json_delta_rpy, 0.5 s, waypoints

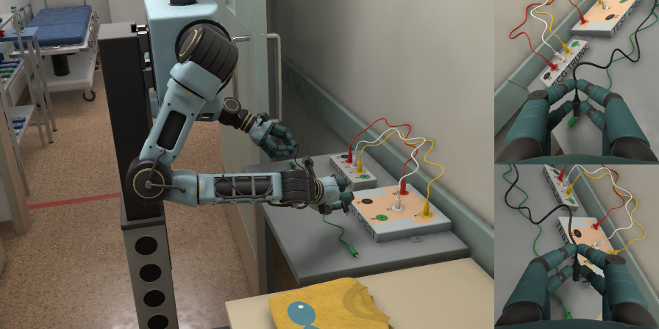R 375 -184 102, 70 52 -50, 71 -42 56, 0, tips 19 -7 131, 19 8 132, -19 11 131, -19 -12 130. L 348 178 87, 76 -42 -50, -64 -62 -45, 0, tips 19 6 132, 19 -8 132, -19 -12 131, -19 12 131. Base. Camera -62 -1286 750, 17 89 -42, 98 -21 -5

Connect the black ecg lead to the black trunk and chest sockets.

{"right": {"position": {"x": 68.1, "y": 48.4, "z": 10.6}, "rotation": {"roll": 35.4, "pitch": 1.9, "yaw": 0.7}, "thumb": {"thumb_x": 0.0, "thumb_y": 18.7, "thumb_z": -9.7}, "index": {"index_x": 0.0, "index_y": -26.5, "index_z": -15.4}, "middle": {"middle_x": 0.0, "middle_y": -23.2, "middle_z": -12.6}, "ring": {"ring_x": 0.0, "ring_y": 23.1, "ring_z": -11.5}}, "left": {"position": {"x": 106.6, "y": 6.5, "z": 25.6}, "rotation": {"roll": -29.6, "pitch": -10.5, "yaw": 10.7}, "thumb": {"thumb_x": 0.0, "thumb_y": -17.9, "thumb_z": -9.2}, "index": {"index_x": 0.0, "index_y": 25.8, "index_z": -14.9}, "middle": {"middle_x": 0.0, "middle_y": 23.4, "middle_z": -12.1}, "ring": {"ring_x": 0.0, "ring_y": -23.4, "ring_z": -12.1}}, "base": {"forward": 0.2, "left": 0.0, "turn_left": 0.0}}
